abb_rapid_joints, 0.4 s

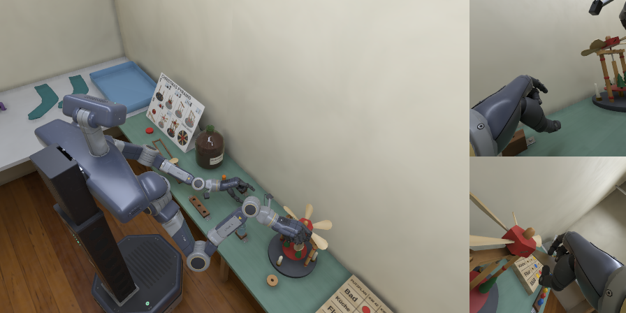R joints 80 47 -38 99 -13 -74 26, 365 -703 245, 4 -62 -79, 35 -73 59, 15, tips 17 26 107, 18 66 109, 7 45 65, -10 42 58, -22 42 53. L joints -23 50 -72 53 -70 -25 143, 490 -354 91, 31 -79 -53, -61 26 -75, 48, tips 15 -4 125, 15 -90 126, 6 -44 74, -10 -40 66, -21 -39 59. Torso joints 490. Base. Camera -268 -823 1304, 55 41 -73, 65 -76 6
T_ROB_R: MoveAbsJ [80.3,46.7,-38.4,98.6,-13.2,-74.1,25.8], vmax, fine, tool0;
T_ROB_R: g_MoveTo 14.8;
T_ROB_R: Set_thumb [16.6,25.6,106.6];
T_ROB_R: Set_index [17.5,65.9,108.9];
T_ROB_R: Set_middle [6.7,45.0,64.6];
T_ROB_R: Set_ring [-9.7,41.9,57.5];
T_ROB_R: Set_little [-21.8,41.6,52.7];
T_ROB_L: MoveAbsJ [-23.2,50.4,-71.6,53.2,-69.9,-25.2,143.5], vmax, fine, tool0;
T_ROB_L: g_MoveTo 48.1;
T_ROB_L: Set_thumb [15.1,-3.8,124.7];
T_ROB_L: Set_index [14.9,-89.9,125.6];
T_ROB_L: Set_middle [6.5,-43.9,73.8];
T_ROB_L: Set_ring [-10.0,-40.5,66.0];
T_ROB_L: Set_little [-21.1,-39.1,59.4];
Set_torso [490.2];
Set_base [0.0,0.0,0.0];

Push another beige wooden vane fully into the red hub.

T_ROB_R: MoveAbsJ [79.5,46.8,-38.5,98.1,-13.9,-74.2,26.4], vmax, fine, tool0;
T_ROB_R: g_MoveTo 0.0;
T_ROB_R: Set_thumb [15.7,27.5,105.1];
T_ROB_R: Set_index [18.5,59.8,106.2];
T_ROB_R: Set_middle [6.7,45.1,64.6];
T_ROB_R: Set_ring [-9.6,41.3,57.7];
T_ROB_R: Set_little [-21.5,41.6,52.7];
T_ROB_L: g_MoveTo 48.3;
T_ROB_L: Set_thumb [15.2,-3.9,124.7];
T_ROB_L: Set_index [14.9,-90.1,125.6];
T_ROB_L: Set_middle [6.5,-44.0,73.4];
T_ROB_L: Set_ring [-10.1,-40.5,65.6];
T_ROB_L: Set_little [-21.2,-39.1,59.0];
Set_base [-0.1,-0.2,0.0];
